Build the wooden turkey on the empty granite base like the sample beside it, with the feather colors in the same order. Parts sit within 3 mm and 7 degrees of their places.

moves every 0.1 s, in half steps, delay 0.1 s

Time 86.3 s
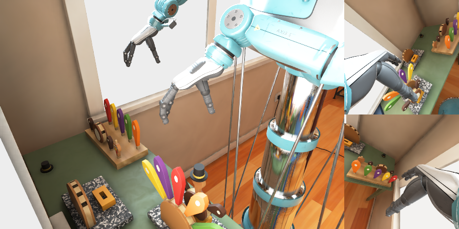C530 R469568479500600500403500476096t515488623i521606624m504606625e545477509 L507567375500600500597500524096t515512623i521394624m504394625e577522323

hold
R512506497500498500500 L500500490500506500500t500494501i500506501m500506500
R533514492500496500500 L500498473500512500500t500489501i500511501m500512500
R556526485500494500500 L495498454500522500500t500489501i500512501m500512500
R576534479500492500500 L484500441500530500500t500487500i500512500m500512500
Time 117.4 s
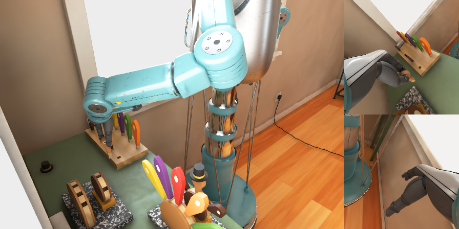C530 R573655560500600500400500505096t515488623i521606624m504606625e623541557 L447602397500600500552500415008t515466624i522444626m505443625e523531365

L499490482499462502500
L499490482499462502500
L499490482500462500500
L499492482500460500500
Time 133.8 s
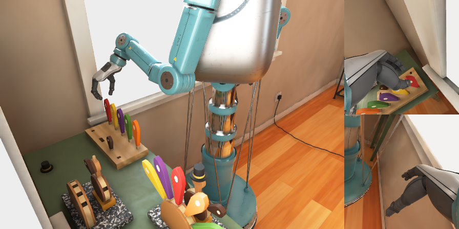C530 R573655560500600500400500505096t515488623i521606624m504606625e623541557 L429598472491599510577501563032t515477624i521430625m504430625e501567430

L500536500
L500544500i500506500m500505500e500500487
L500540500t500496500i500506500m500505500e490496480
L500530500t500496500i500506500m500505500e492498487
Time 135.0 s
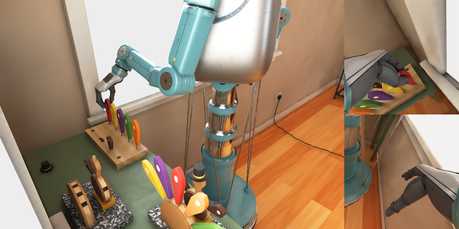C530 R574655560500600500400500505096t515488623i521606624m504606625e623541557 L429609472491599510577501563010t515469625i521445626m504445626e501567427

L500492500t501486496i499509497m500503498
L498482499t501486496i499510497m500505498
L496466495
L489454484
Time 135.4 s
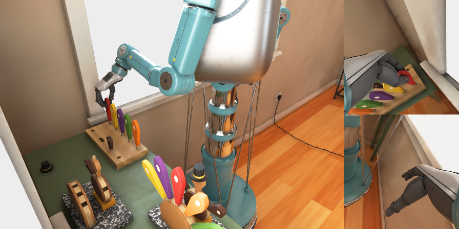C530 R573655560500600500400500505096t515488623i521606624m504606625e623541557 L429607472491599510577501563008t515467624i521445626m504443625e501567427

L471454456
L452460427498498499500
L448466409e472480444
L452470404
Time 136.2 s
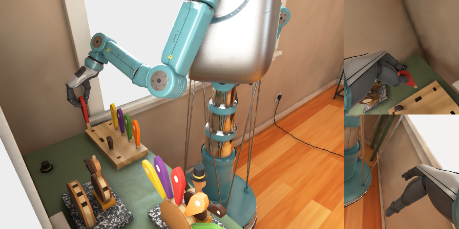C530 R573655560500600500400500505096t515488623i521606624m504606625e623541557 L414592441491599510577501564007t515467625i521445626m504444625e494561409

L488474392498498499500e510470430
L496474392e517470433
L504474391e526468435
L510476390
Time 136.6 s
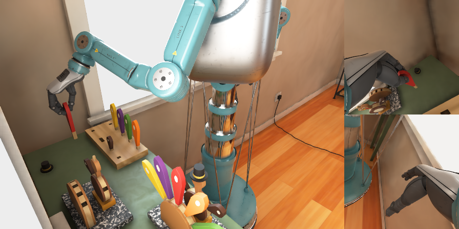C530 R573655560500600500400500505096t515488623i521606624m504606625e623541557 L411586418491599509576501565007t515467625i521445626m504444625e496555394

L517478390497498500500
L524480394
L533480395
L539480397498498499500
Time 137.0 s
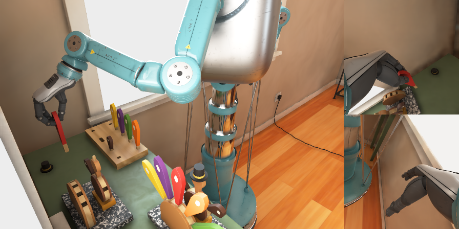C530 R573655560500600500400500505096t515488623i521606624m504606625e623541557 L414581394491599508576502565007t515467625i521445626m504444625e505548381

L548484399
L553488402
L556494412
L553498425498498499500
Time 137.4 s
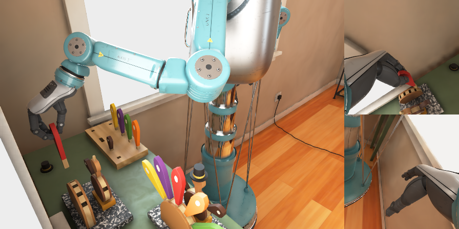C530 R573655560500600500400500505096t515488623i521606624m504606625e623541557 L424578372491599508575502566007t515467625i521445626m504444625e518544374

L542506447
L529512467
L515510484
hold
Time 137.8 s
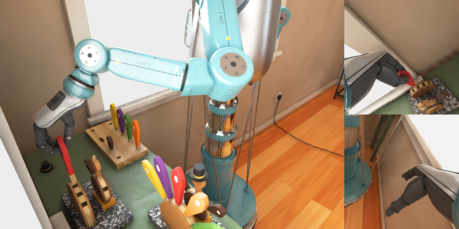C530 R574655560500600500400500505096t515488623i521606624m504606625e623541557 L433579360492599507575502566007t515467625i521445626m504444625e528543373

hold
hold
L500502500502500504500
L501502498505498506500
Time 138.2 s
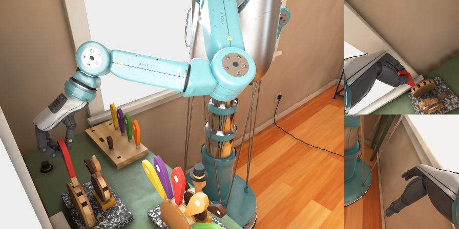C530 R573655560500600500400500505096t515488623i521606624m504606625e623541557 L433579359491599507575502566007t515467625i521445626m504444625e529543373

L501504498506498505500
L500504500506500505500
L500502500504500505500
L501502498
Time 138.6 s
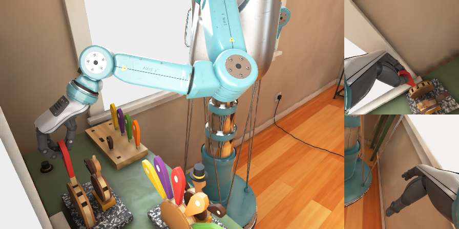C530 R573655560500600500400500505096t515488623i521606624m504606625e623541557 L433580359487599511574502567007t515467625i521445626m504444625e530544375

L500504500
L500508500
L500510500e502498497
L500510500
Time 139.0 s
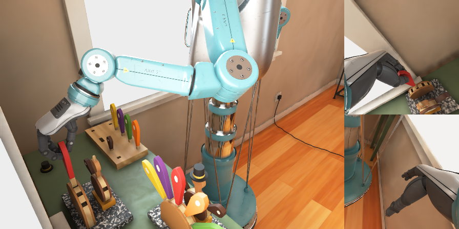C530 R573655560500600500400500505096t515488623i521606624m504606625e623541557 L433581359486598511574503567007t515467625i521445626m504444625e531545375

L502514501
L499518502
L500522500
L500522500
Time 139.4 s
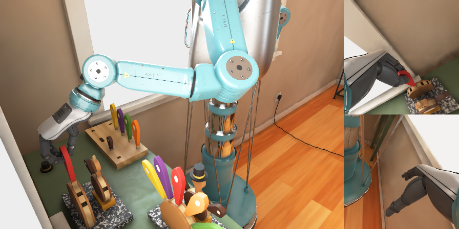C530 R573655560500600500400500505096t515488623i521606624m504606625e623541557 L433584359486598511574503567007t515467625i521445626m504444625e531545375

L500520500
L500514500
Lt502487496i500510496m501503499
hold
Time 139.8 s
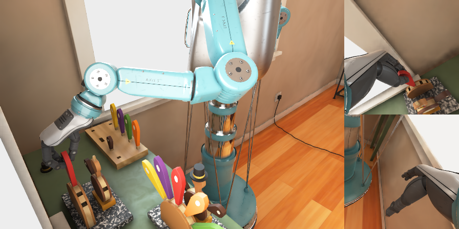C530 R574655560500600500400500505096t515488623i521606624m504606625e623541557 L433588359486598511574503567007t515467625i521445626m504444625e531546377

hold
Lt501493498i499505498m500502499
L500500500t499500500i499500500m499500500
Lt500501500i499499500m499499500
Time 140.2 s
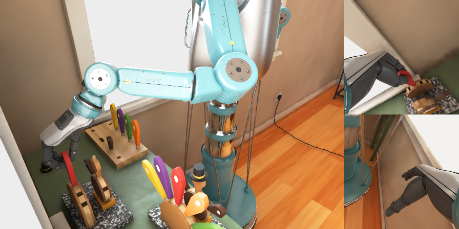C530 R574655560500600500400500505096t515488623i521606624m504606625e623541557 L433588359486598511574503567008t515467625i522445626m504443626e531546377

Lt500502500i500498500m500498500
Lt500502500i500498500m500497500
L500496500t500502500i500497500m500497500
L496480505t500507500i500489500m500492500
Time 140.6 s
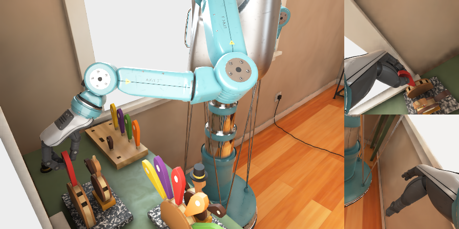C530 R573655560500600500400500505096t515488623i521606624m504606625e623541557 L434588359486598511574503567013t515470625i521443626m504441626e531546377

L489466514t500509499i500486499m500489499
L472472544t500506499i500489499
L456486572498502499500m500495500
L452498589i500499500
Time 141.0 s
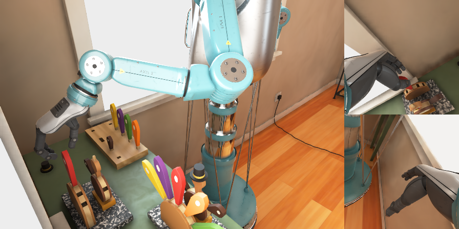C530 R574655560500600500400500505096t515488623i521606624m504606625e623541557 L430582366486598511574503567032t515477624i521430625m504431625e528546376

L456502597
L466506599501502498500e450516520
L475508601e455516524
L485510604500502497500
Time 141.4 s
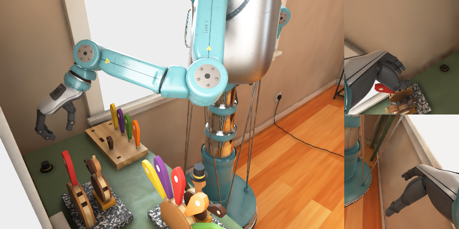C530 R573655560500600500400500505096t515488623i521606624m504606625e623541557 L421583386488599511575502566033t515477624i521430625m504430625e517550380

L494512605
L502514604500502500500
L512514604
L525516601501502498500
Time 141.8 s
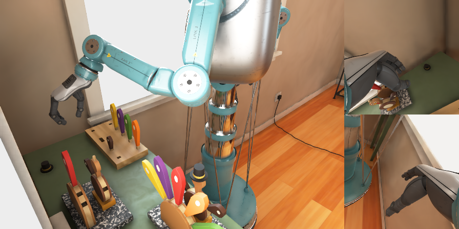C530 R573655560500600500400500505096t515488623i521606624m504606625e623541557 L420586409488599510576502565033t515477624i521430625m504430625e510556388

L532516598e496524542
L541518595500502497500
L550520590
L557520585501502498500
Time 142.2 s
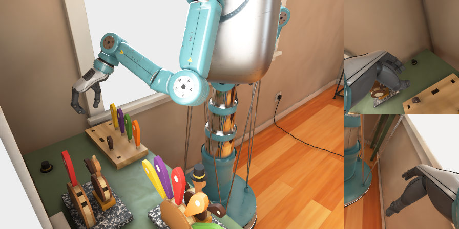C530 R573655560500600500400500505096t515488623i521606624m504606625e623541557 L428589430490599510576501564033t515477624i521430625m504430625e509561398

L560522580501502498500
L561524568500502497500
L557526555e532510521
L543526537e526506509
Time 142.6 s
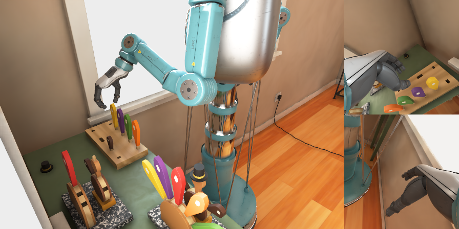C530 R573655560500600500400500505096t515488623i521606624m504606625e623541557 L441594446491599510577501564033t515477624i521430625m504430625e515566407

L529524521
L514516511
hold
hold
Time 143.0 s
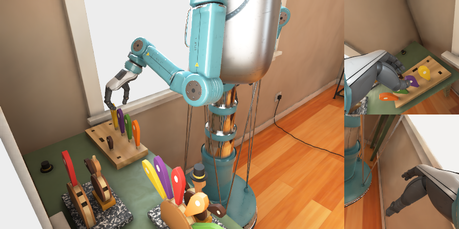C530 R573655560500600500400500505096t515488623i521606624m504606625e623541557 L446598450491599510577501564033t515477624i521430625m504430625e520567409

hold
hold
L498518499t501498501i500503500m500503500
L498536499t501496501i500505500m500505500
L501542498500502500500i500505500m500505500
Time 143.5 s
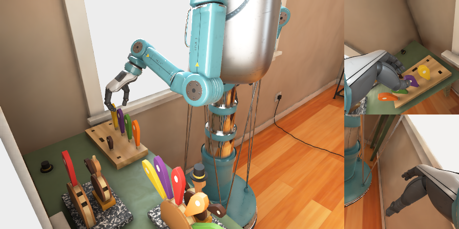C530 R573655560500600500400500505096t515488623i521606624m504606625e623541557 L446601450491599510577500563031t515477624i521431625m504431625e520567409

L501540498t500495500i500505500m500505500
L500532500t500494500i500505500m500505500
L500520500t500494500i500505500m500505500
L500510500t500495500i500505500m500506500
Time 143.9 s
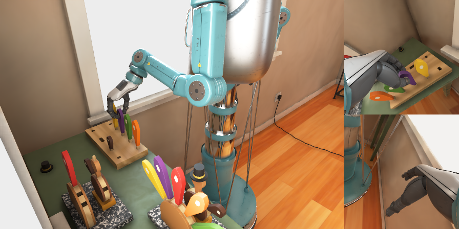C530 R573655560500600500400500505096t515488623i521606624m504606625e623541557 L446608450491599510578500563018t515471625i521437626m504438626e522567409

Lt500495500i500506500m500506500
Lt500495500i500506500m500506500
Li500506500m500506500
Lt500496499i500502499m500501499
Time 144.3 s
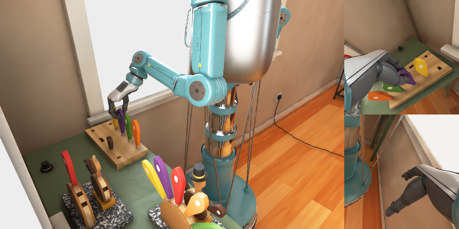C530 R573655560500600500400500505096t515488623i521606624m504606625e623541557 L446609450491599510578500563009t515467625i521443626m504443626e522567409

Lt500490497i500504498m501502498
L500500500t501485495i499506497m501503498
L500492500i499507497m500504498
L500480500i499509497m500506498
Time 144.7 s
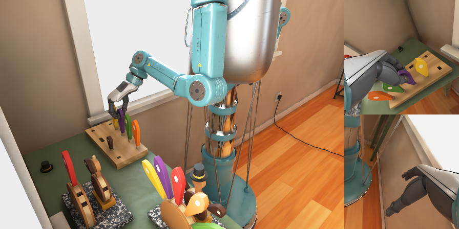C530 R573655560500600500400500505096t515488623i521606624m504606625e623541557 L446609450491599510578500563007t516465625i521443626m504443626e522567409

L498466499
L495450496498500499500e480500497
L479434484494502495500t501487496e457498498
L461426469489502492500e438494499
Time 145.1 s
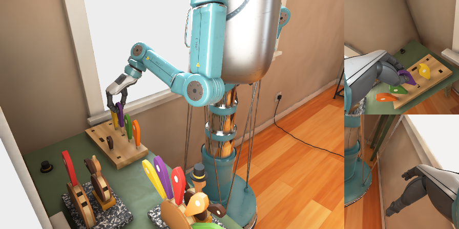C530 R574655560500600500400500505096t515488623i521606624m504606625e623541557 L445600449492599509578501563007t516466625i521443626m504444626e520567409

L449432452486500489500e432488494
L444442438486500489500e432482487
L443452430488502489500e440478477
L446460422488502489500e445474469
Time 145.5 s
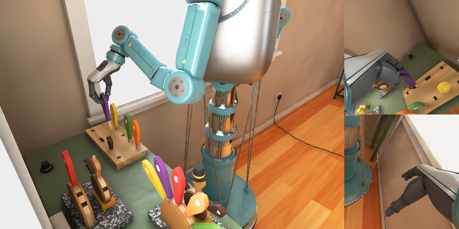C530 R573655560500600500400500505096t515488623i521606624m504606625e623541557 L435587438499600500578501562007t516466625i521443626m504444626e507565407

L449466417486502489500e455470464
L453472413486502489500e463468463
L458480409487500490500e473468460
L465486407486500492500
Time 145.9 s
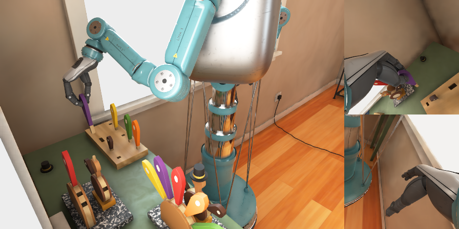C530 R573655560500600500400500505096t515488623i521606624m504606625e623541557 L424580419508599490579500561007t516466625i521443626m504444626e497558400

L473490403486502492500
L477496400487502490500
L485504399487502490500
L494512401487502490500
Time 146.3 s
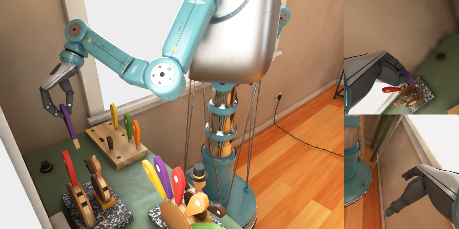C530 R573655560500600500400500505096t515488623i521606624m504606625e623541557 L419578398515597480580500560007t516466625i521443626m504444626e494552391

L501518411487500490500
L506520425489500492500
L509522444
L511522466496502499500
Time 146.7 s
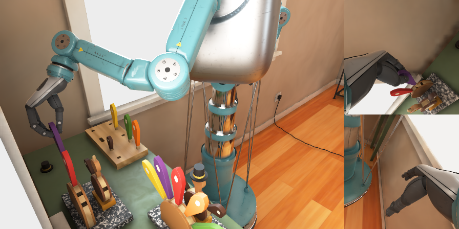C530 R573655560500600500400500505096t515488623i521606624m504606625e623541557 L419582379521594473580499560007t516466625i521443626m504444626e497548384

L506514485
hold
hold
hold
L501502498502500501500
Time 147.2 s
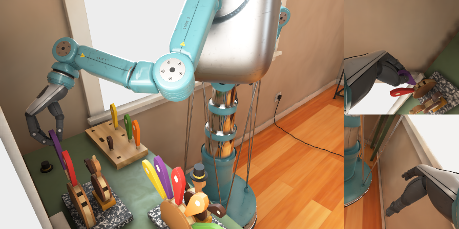C530 R573655560500600500400500505096t515488623i521606624m504606625e623541557 L420584376521593471581500559007t516466625i521443626m504444626e500547382

L502504497
L502506497503500500500
L502506497
L502508497
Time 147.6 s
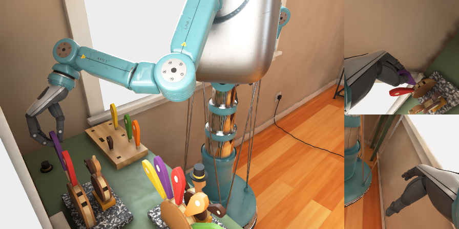C530 R573655560500600500400500505096t515488623i521606624m504606625e623541557 L421585376521594472581500559007t516466625i521443626m504444626e500547382

L502508497
L504512495e506498495
L506516495e509498494
L508520493
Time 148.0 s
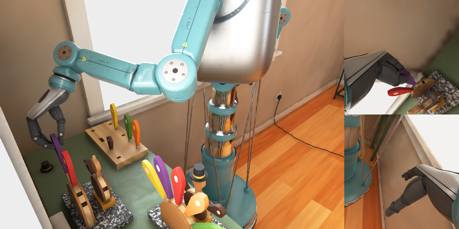C530 R573655560500600500400500505096t515488623i521606624m504606625e623541557 L421587375521594473581499559007t516466625i521443626m504444626e501547381

L506520492
L505518494
L504512495
L502506497
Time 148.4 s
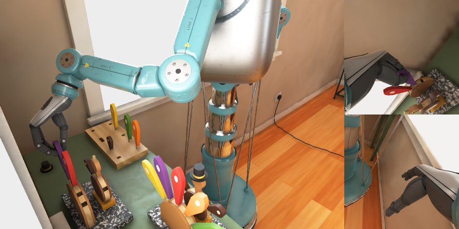C530 R573655560500600500400500505096t515488623i521606624m504606625e623541557 L423591373521594473581499559007t516466625i521443626m504444626e503548381

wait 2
Lt500493498i500504498m500503498
L499498502t500499500i500501500m500501500
Lt500501500i500499500m500499500
Lt500502500i500498500m500498500
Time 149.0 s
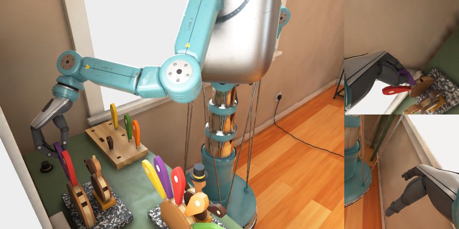C530 R573655560500600500400500505096t515488623i521606624m504606625e623541557 L423592373521594473581499559008t515466625i521443626m504444626e504548381

Lt500502500i500498500m500497500
L499496502t500502500i500497500m500497500
L494476508502500501500t500507500i500492500m500491500
L487456520503500502500t500509499i500489499m500489499
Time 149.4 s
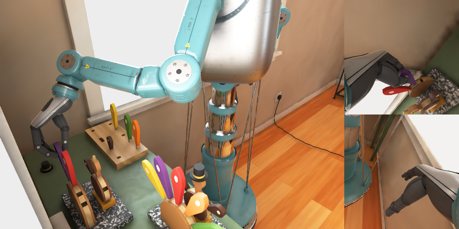C530 R573655560500600500400500505096t515488623i521606624m504606625e623541557 L423591373521594473581499559013t515469625i521440626m504441626e503548381

L481446548506498505500t500507499
L478448576510498507500i500495500
L480460594513498510500t500501500
L486474602513498510500
